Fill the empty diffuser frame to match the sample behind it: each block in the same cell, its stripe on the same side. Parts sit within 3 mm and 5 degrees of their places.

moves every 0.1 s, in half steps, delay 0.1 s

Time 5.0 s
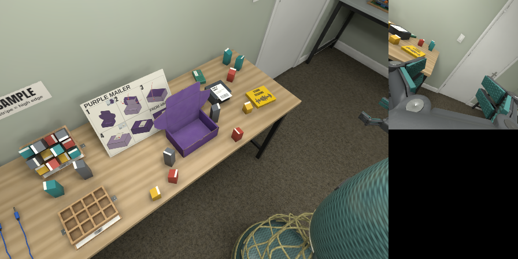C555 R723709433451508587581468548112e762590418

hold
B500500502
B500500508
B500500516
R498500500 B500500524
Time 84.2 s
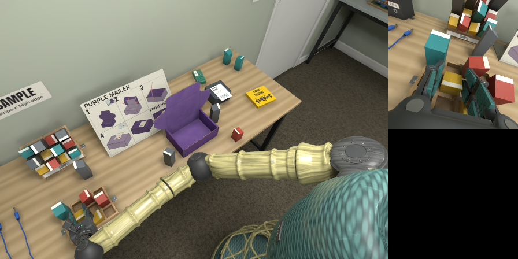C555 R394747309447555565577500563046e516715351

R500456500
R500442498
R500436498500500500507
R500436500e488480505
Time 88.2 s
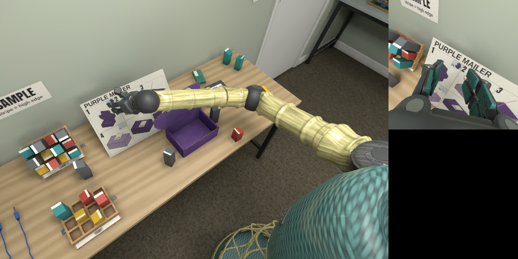C555 R427691410434560545556499583054e576690425

R562474586498468496500e600472552
R565478582498468496500e601470546
R569482580498468496500e601472540
R573492577498468496500e603468535
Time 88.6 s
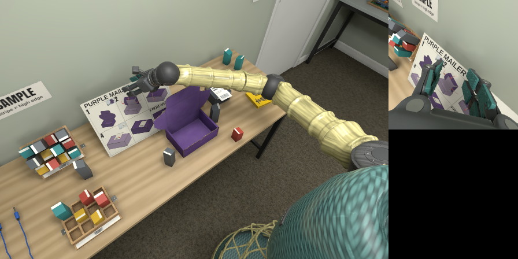C555 R441684430427563526533499594054e597683436

R577504573500468496500e607452535
R583508569500468496500e604452529
R586510565498468496500e595470518
R588512560498468494500e587482510
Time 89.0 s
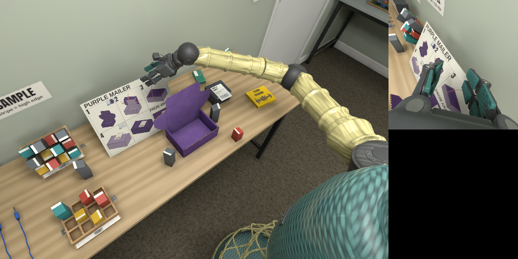C555 R458683446424565509510499599054e619674444

R590512558500468494500e578490505
R594516552500468494500e576478505
R595524548500470496500e576472503
R593532544500472496500
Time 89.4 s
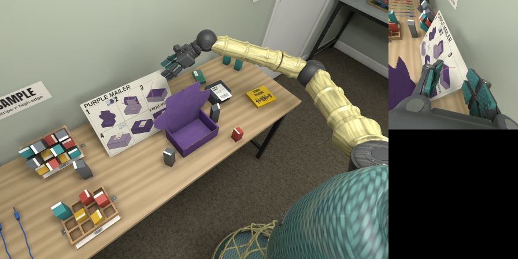C555 R478686459426567490487500599054e637670445

R591546538500472494500
R588558532502474494500
R584566529502476496500
R582568525500478496500
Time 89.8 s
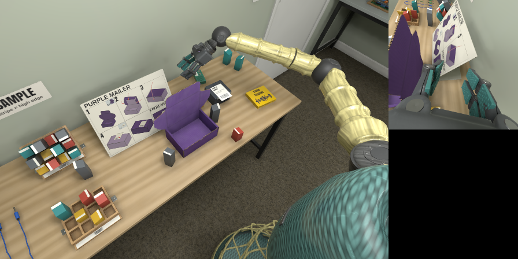C555 R497694467431569477467499594054e651668444

R580564521500478496500e542496493
R569556518500480496500e534488496
R557544512502484496500e530494494
R539532508502490498500
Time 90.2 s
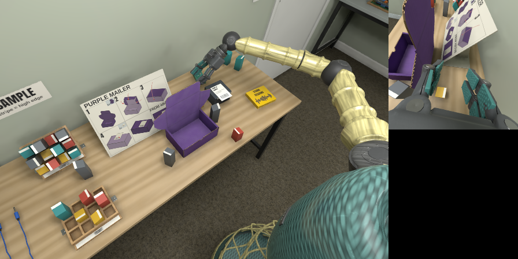C555 R514708472437570466453500588054e661668443

R522524503500494498500
R508516499
R502508498
R500502498
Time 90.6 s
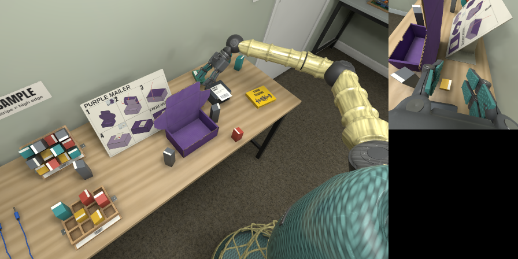C555 R520713474439570463448500586054e664668442

R500500498
hold
hold
R494522494
R487544489
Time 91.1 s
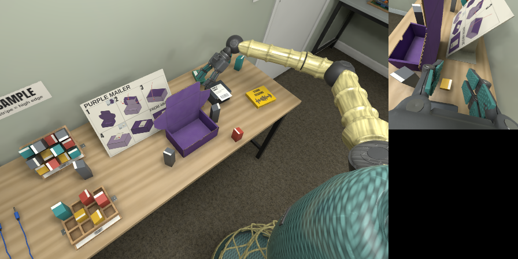C555 R520714474439571463448500586054e664668442

R483562485
R483566487500502500500
R485568487
R485566485e486532495
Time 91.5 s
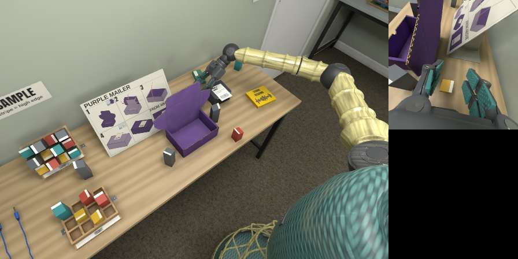C555 R517726471439571463448500586054e661672442

R485566485e486534493
R489562491500502500500
R494554494
R498544496
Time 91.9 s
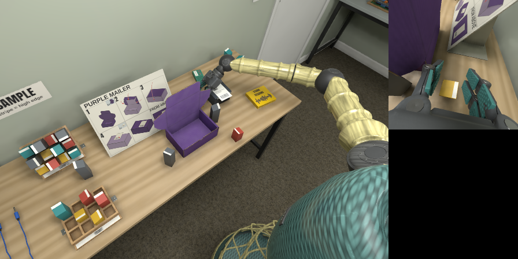C555 R514740469439570463449501586054e657679441

R500536498
R500528498
R500514498
hold
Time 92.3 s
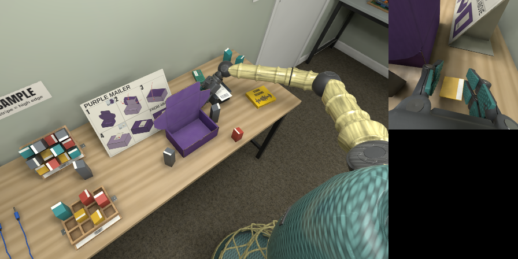C555 R514749469439570464449501586054e656682440

hold
R498498498500500500476
hold
hold
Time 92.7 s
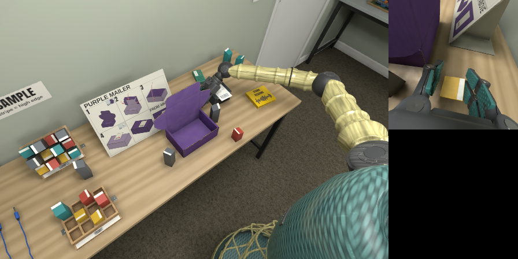C555 R514749469439570464449501586044e656682440

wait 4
R500498500
R502498500
hold
hold
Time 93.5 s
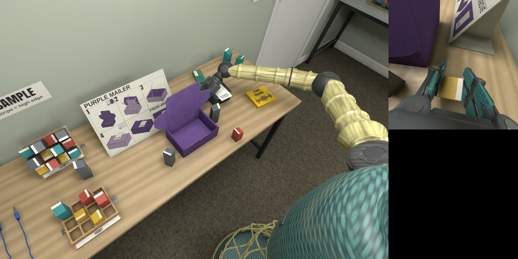C555 R514749469439570464449501586039e656682440

hold
R500482498
R500466500
R500452500
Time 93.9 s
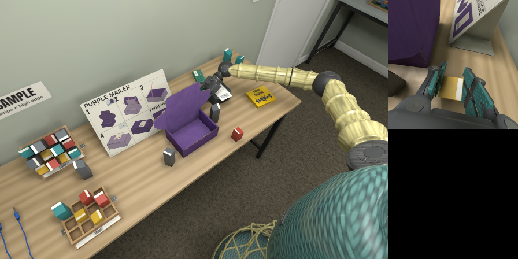C555 R514747469439570464449501586039e656682440

R498446498
R500438498
R500434498e510482503
R500442500
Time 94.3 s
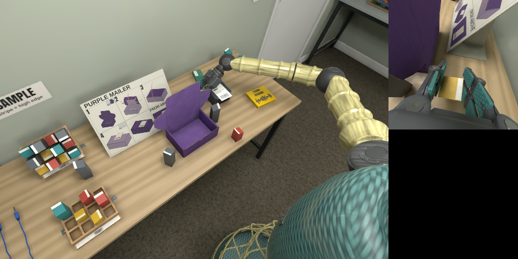C555 R514735469439570464449500586039e658677441

R498456498
R498474498
hold
hold
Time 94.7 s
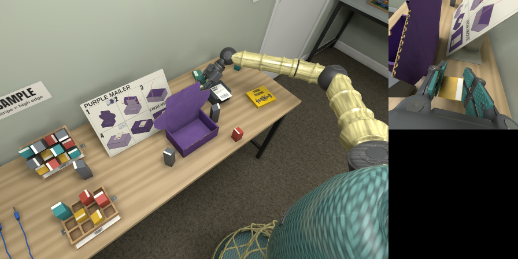C555 R514727469439570464449501586039e659674442

hold
R500462500
R498426498
R496400496
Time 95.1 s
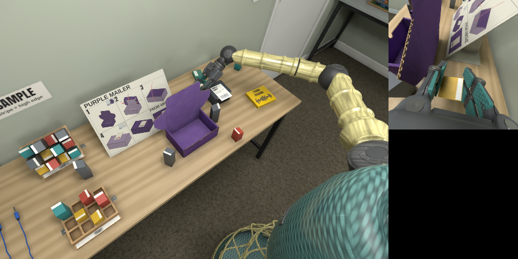C555 R514722469439570464449500586039e659673442

R483398489e492476507
R453416481e464492508
R420442467500498500500
R401456458
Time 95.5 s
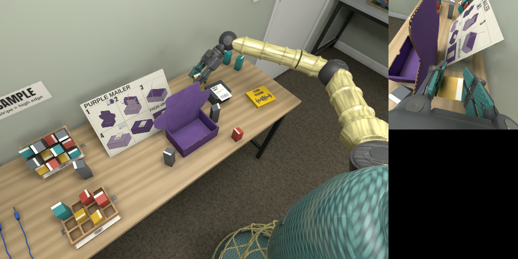C555 R507703466439570463449501586039e657668444

R403458456
R407462452500500502500
R404470448
R400478444500498500500e410506500
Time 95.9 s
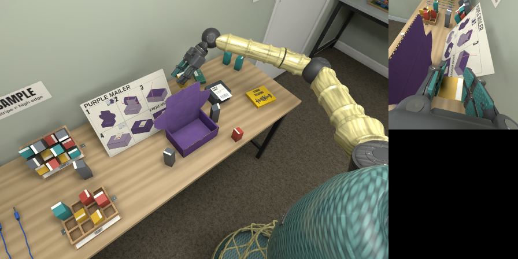C555 R487695457439570463448501586039e639668446

R400482442e408508496
R404488438e413510492
R410492436502500502500
R409496432500498502500
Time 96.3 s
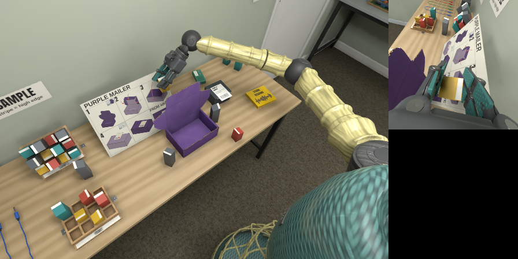C555 R465692444440571462447501585039e620670445

R411498430
R413506428
R417508427502498500500
R421514423e422512475
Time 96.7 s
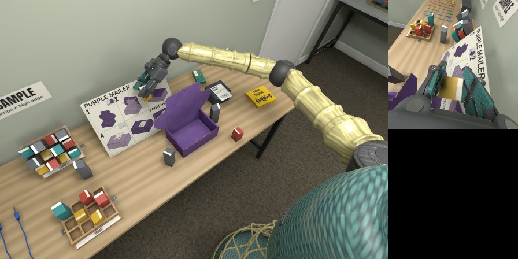C555 R446693429441571461446501584039e602670442

R421516419
R424520417500500500500
R428520414
R432520412500498502500
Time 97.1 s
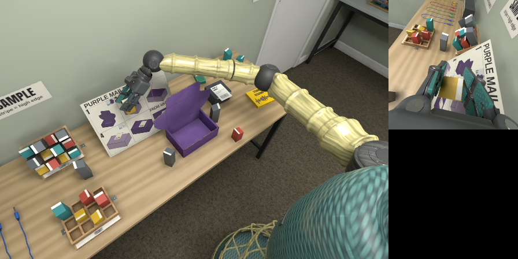C555 R429697412442571461445501583039e585671436

R436520410e436514464
R440520410e435516462
R442522406500500500500
R446520403500498500500
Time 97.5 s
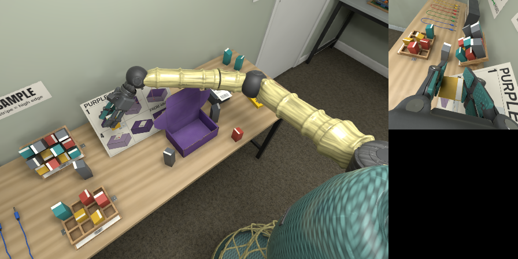C555 R416701392442571460444501583039e570674428

R449520401
R453520401500498500500
R455520399e445514453
R459520396e447514453
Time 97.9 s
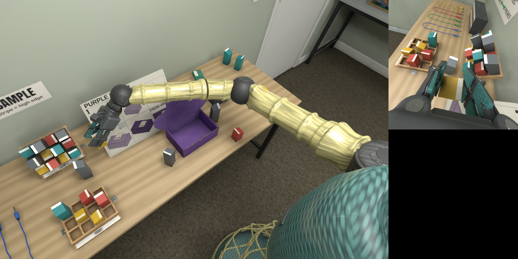C555 R405706371443571459442501582039e557675419

R463522394500498500500
R467518396
R471518394
R475520391
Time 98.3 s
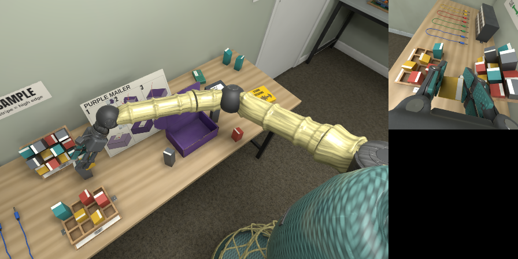C555 R397710348444571458441501581039e546677409

R477520391500498500500e456512447
R479522391
R483522391500498500500
R487522391
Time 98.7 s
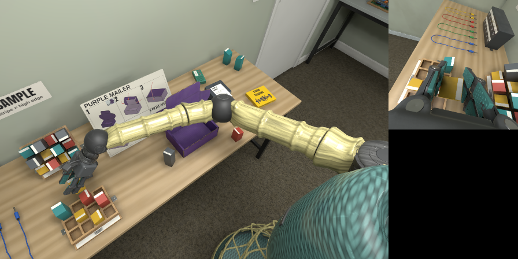C555 R392716325444571458441501580039e536678397

R489520390
R491522392500498500500e466516442
R493524396
R496534412
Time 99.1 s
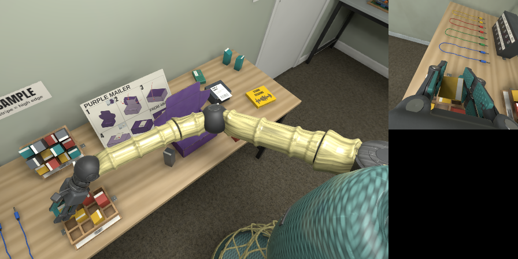C555 R389720301445572457440501580039e528680385

R500538434
R502536466
R501530490
R500520498
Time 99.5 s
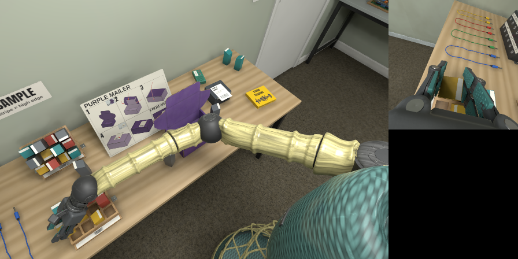C555 R389728290445571457440501580039e524684377

R500512500
hold
R502500500
hold
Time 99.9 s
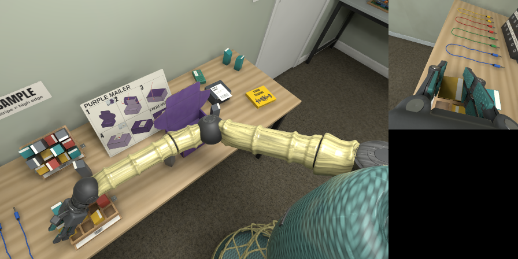C555 R389731290445571457440501580039e524685376

hold
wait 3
R500500502
hold
hold
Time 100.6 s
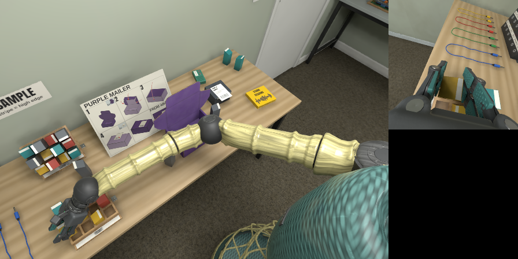C555 R389731290445571457440501580039e524685376

hold
R500522498500498500500
R502542498
R502544500
R500530502500500502500
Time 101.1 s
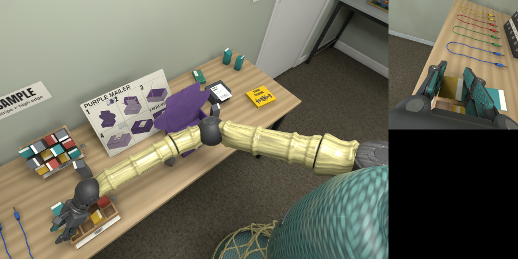C555 R389735290445571456439501579039e525687375

R502518500
R502510498
R500504500
hold
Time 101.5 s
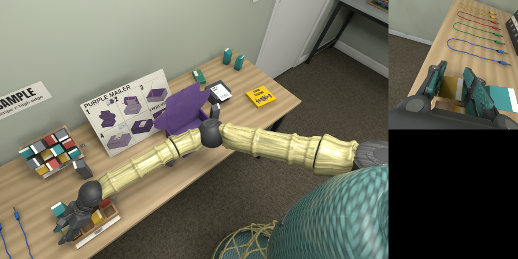C555 R389740290445571456439501579039e525690375

hold
hold
R500508498
R500516498
R500518498e503516492
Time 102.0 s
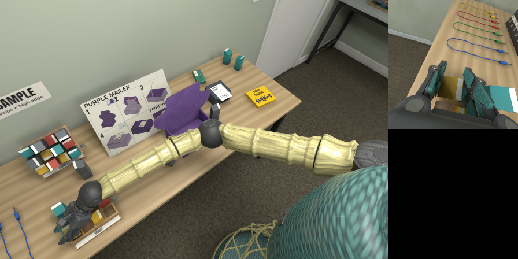C555 R389741290445571456439501579039e525690374

R500514500
R502516500
R500524500
R500522500
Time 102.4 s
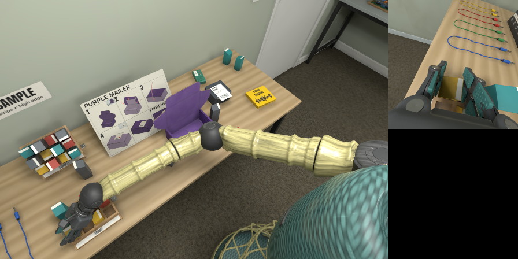C555 R389744290445571456439501579039e526693373

R500516500
R500508500
hold
hold
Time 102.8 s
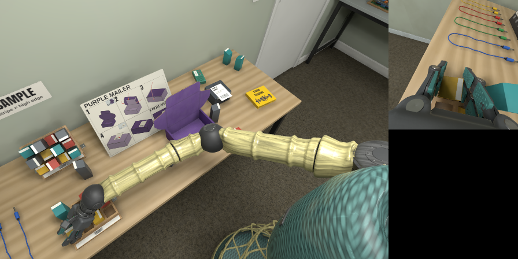C555 R389747290445571456439501579039e526694372

R500504500500500500510
R500504500500500500508
hold
hold
R500486502
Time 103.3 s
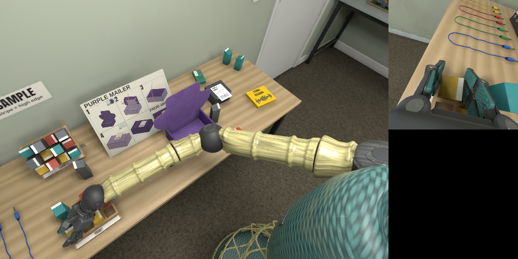C555 R389748290445571456439501579047e526694372

R500468502
R504446504
R512430507
R532430522500500500519
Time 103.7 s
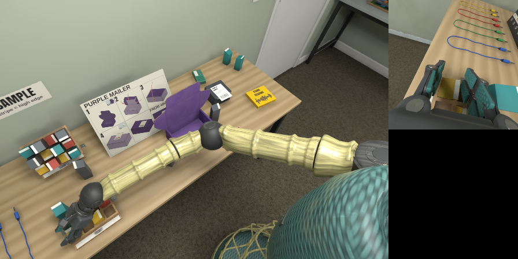C555 R389742290444571456439501579047e526691374

R559446540e541488575
R580464557498500500500
R586472563498500502500
R586476563498500502500
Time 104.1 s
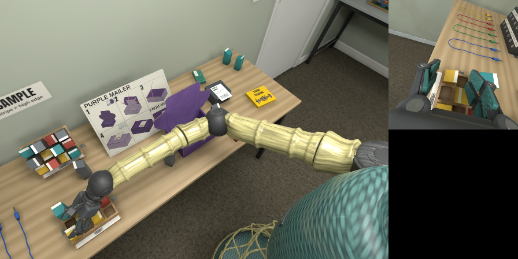C555 R401730298444571457440501580066e534687390

R588482560e578504583
R588486562498500500500e581508577
R588488564e583502575
R588488562498500500500e585498571
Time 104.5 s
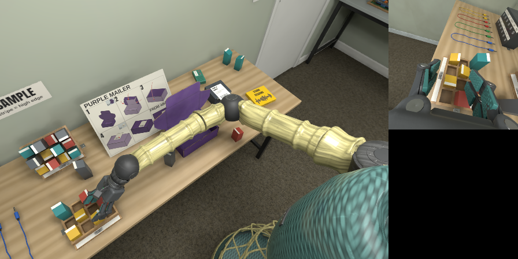C555 R420726312442569457440500580066e550687408

R590488562e589496568
R590486562498498500500e592494564
R588486562498500502500
R588488562498500502500
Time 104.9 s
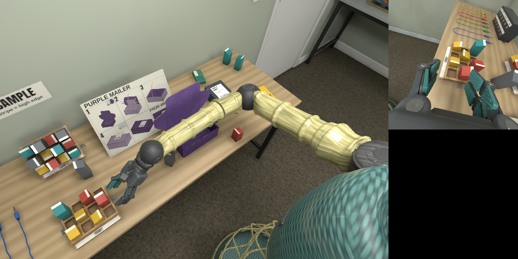C555 R439722325441568456440500580066e569686423

R588488562e598486552
R588486562498500500500e601486547
R588486562e605484543
R588486564e607478539
